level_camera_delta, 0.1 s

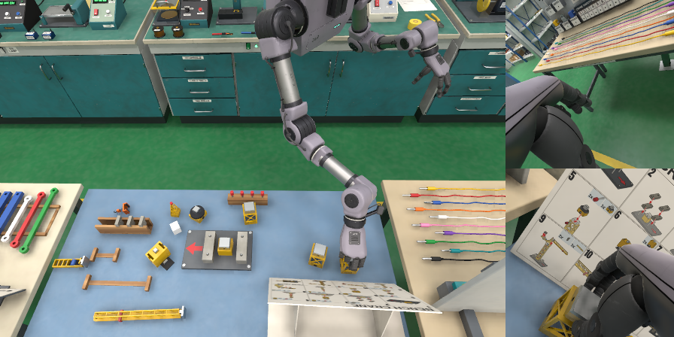R 291 992 398, 0 100 0, -5 0 -100, 34, tips 15 21 124, 23 70 125, 5 70 125, -11 40 64, -27 38 58. L 696 833 1058, 0 100 0, -68 0 73, 96, tips 15 12 123, 26 -105 124, 5 -106 125, -16 -106 122, -40 -102 103. Base. Camera 1802, -3 79 62, 100 4 0

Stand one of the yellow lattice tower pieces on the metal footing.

R500500500500500500484t502524493i499490497m500489496r500500497l500500498 L500500500t500500500m500500500 B500500500
